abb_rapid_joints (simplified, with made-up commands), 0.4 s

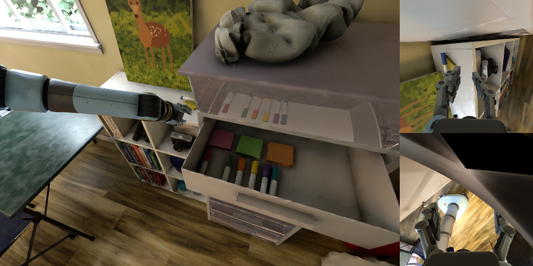R joints 29 0 86 0 -115 0, 515 -241 1100, 0 0 -100, 0 -100 0, 104. L joints -24 51 86 5 -40 -16, 335 663 966, 46 50 -74, -51 -53 -68, 27. Torso joints 703. Camera 297 138 1448, 11 66 -75, 97 -24 -7
T_ROB_R: MoveAbsJ [29.5,0.0,85.7,0.0,-115.2,0.0], v10, fine, tool0;
T_ROB_R: g_MoveTo 104.0;
T_ROB_L: MoveAbsJ [-24.2,50.6,85.6,5.0,-39.7,-16.2], v10, fine, tool0;
T_ROB_L: g_MoveTo 27.1;
Set_torso [703.2];

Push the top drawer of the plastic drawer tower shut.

T_ROB_R: MoveAbsJ [29.4,0.0,85.7,0.0,-115.2,0.0], v10, fine, tool0;
T_ROB_L: MoveAbsJ [-35.0,43.0,99.7,-16.2,-41.3,-5.6], v300, fine, tool0;
